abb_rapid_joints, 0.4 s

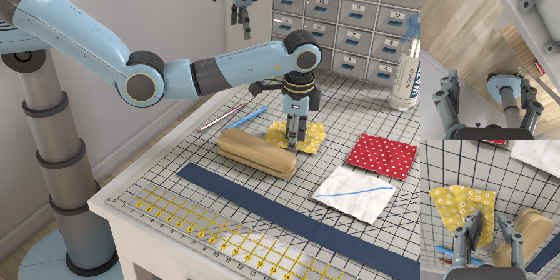R joints 42 12 60 10 -101 22, 584 -346 21, 1 1 -100, -47 -88 -1, 32. L joints 48 0 51 0 -99 0, 615 241 30, 0 0 -100, 0 -100 0, 104. Torso joints 547. Camera 265 -1106 665, 13 78 -61, 98 -20 -4
T_ROB_R: MoveAbsJ [41.9,11.7,59.7,9.7,-101.1,22.3], vmax, fine, tool0;
T_ROB_R: g_MoveTo 32.2;
T_ROB_L: MoveAbsJ [48.3,0.0,51.3,0.0,-98.9,0.0], vmax, fine, tool0;
T_ROB_L: g_MoveTo 104.0;
Set_torso [547.0];

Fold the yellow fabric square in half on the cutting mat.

T_ROB_R: MoveAbsJ [42.2,11.1,59.5,8.8,-100.8,24.2], vmax, fine, tool0;
T_ROB_R: g_MoveTo 33.4;
T_ROB_L: MoveAbsJ [48.2,0.0,51.4,-0.1,-99.0,0.0], vmax, fine, tool0;
